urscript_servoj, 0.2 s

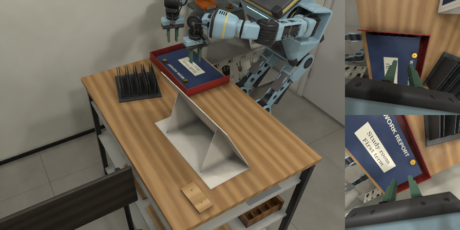R joints 137 19 -100 66 -75 91 -27, 624 -129 151, 0 0 -100, 96 -28 0, 30. L joints 134 13 -95 62 101 -95 -51, 623 92 147, -2 1 -100, 99 -16 -2, 30. Torso joints 334. Base. Camera 1399 1247 1020, -37 -65 -66, -87 49 0
servoj([2.3923, 0.3260, -1.7445, 1.1536, -1.3085, 1.5930, -0.4773]) # right
rq_move(186) # right
servoj([2.3359, 0.2284, -1.6595, 1.0753, 1.7705, -1.6514, -0.8908]) # left
rq_move(186) # left
set_torso([0.334])
set_base([0.000, 0.000, 0.0000])

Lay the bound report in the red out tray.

halt
